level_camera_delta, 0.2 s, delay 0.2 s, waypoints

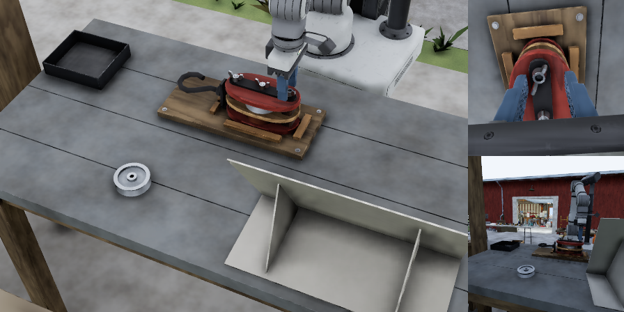R 80 974 1099, 0 100 0, -43 0 -90, 40. Base. Camera 1932, -3 73 68, 100 4 0

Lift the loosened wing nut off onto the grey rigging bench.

R506508504499500501500 B499500500
